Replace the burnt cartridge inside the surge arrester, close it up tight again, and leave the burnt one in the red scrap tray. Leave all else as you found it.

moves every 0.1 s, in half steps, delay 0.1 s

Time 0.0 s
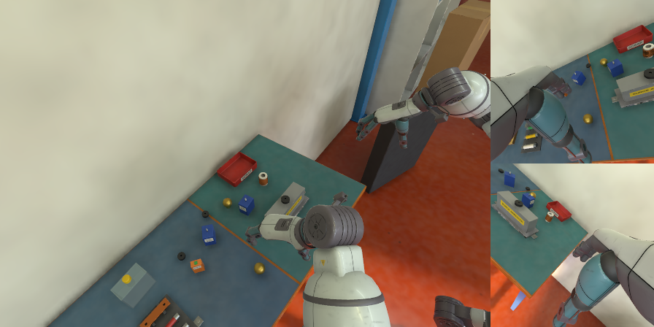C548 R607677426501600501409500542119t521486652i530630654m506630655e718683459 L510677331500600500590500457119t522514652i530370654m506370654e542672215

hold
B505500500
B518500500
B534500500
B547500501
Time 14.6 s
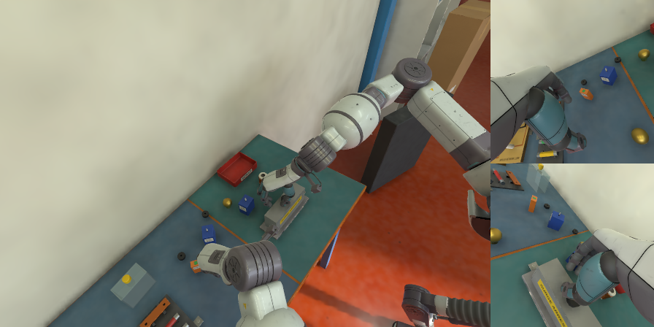C548 R514704386500600500401500515030t529536653i533586655m509587655e629640457 L471686317500600500590500457048t522489653i522396655m508446593e524678204

R516502532500508500500t493490501
R502502537501506498500t490495500
R489502534501506498500t490499499
R476500527500506500500t491504499
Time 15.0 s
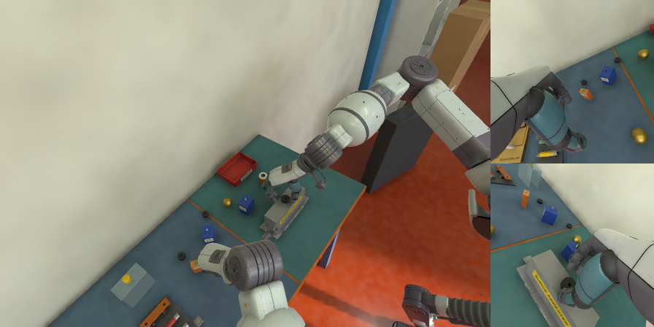C548 R516704392500600500402500520045t525521654i533586655m509587655e632640459 L472686317500600500590500457048t522489653i522396655m508446593e524678204

R469500517500506500500t494508499
R468500503500508500500t498510499
R469500488500508500500t502511499
R477498477500508500500t506510499
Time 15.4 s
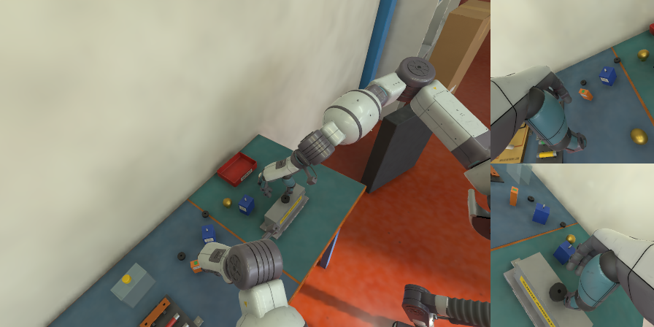C548 R511704395500600500403500525042t513524653i533586655m509587655e628640457 L472686318500600500590500457048t522489653i522396655m508446593e524678204

R486500469500508500500t509508500e472484481
R500500464500508500500t512503501
R514500465500508500500t512497502
R527500475500508500500t510492502
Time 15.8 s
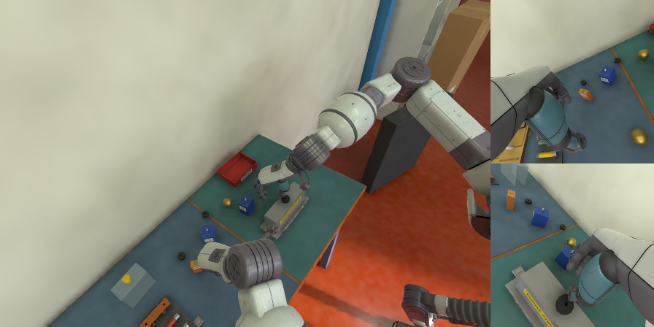C548 R509704390501600500404501529025t519541651i533586655m509587655e624638454 L471686317500600500590500457048t522489653i522396655m508446593e524678204

R533502490502508501500t506489503
R534500506500508500500t501487502
R531502516500508500500t497488502
R519502527500508500500t495493501
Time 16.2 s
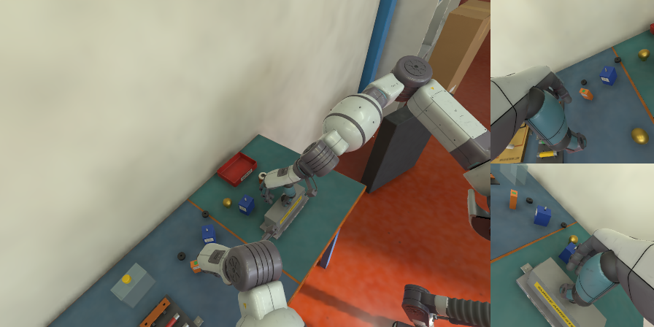C548 R515703388500600500406500534037t530530653i533586655m509587655e627637455 L472686317500600500590500457048t522489653i522396655m508446593e524678204

R510502533500506500500t493498500
R496502535500506500500t494501500
R486502532500508500500t494504499
R474502523501508498500t497508499e488496493
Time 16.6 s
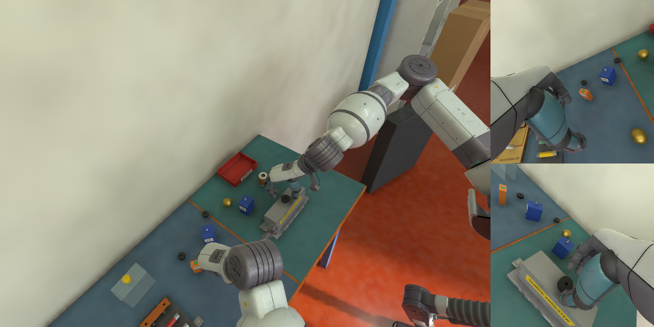C548 R517704394500600500408500538046t521521654i533586655m509587655e630639457 L472686317500600500590500457048t522489653i522396655m508446593e524678204

R467502510501506498500t500509499e477494487
R465500496500506500500t503508499e471490482
R469500484500508500500t506507500e466494482
R479500471500508500500t508503500e465494480
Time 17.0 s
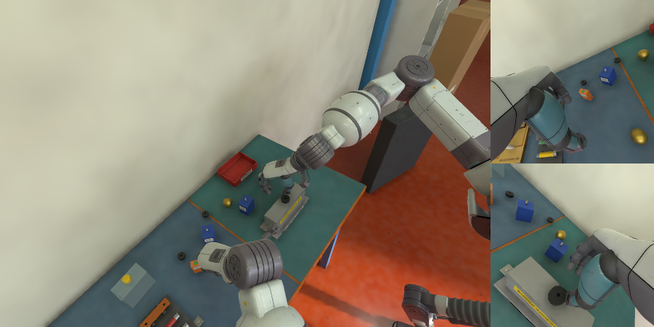C548 R510704396500600500409500542034t516532652i533586655m509587655e625637454 L472686318500600500590500457048t522489653i522396655m508446593e524678204

R492502464500508500500t507498501e471494482
R507500465502508501500t505495501e479488484
R520502470502508501500t503492502
R530500480500508500500t500491502
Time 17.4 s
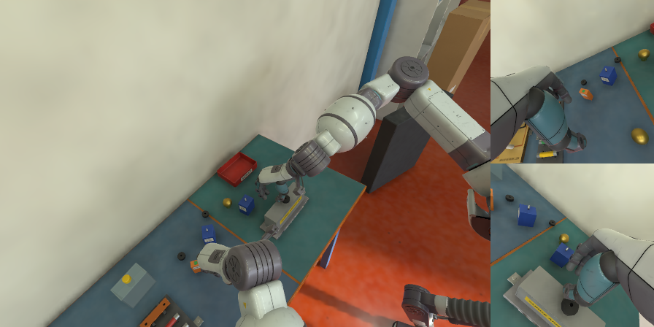C548 R509704390500600500412500547029t525537652i533586655m509587655e621635451 L471686317500600500590500457048t522489653i522396655m508446593e524678204

R536502492500506500500t498491501
R535500510500506500500t496493501
R531500519500506500500t495496500
R524500511t495500500
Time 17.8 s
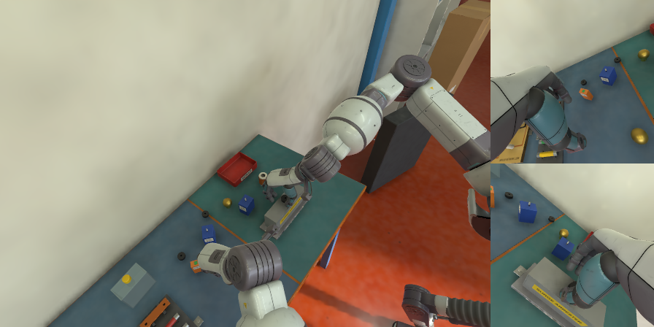C548 R516704389500600500414500551041t525525654i533586655m509587655e625635453 L472686317500600500590500457048t522489653i522396655m508446593e524678204

R518500496t497502499
Rt499503500
Rt500503500
R500500500
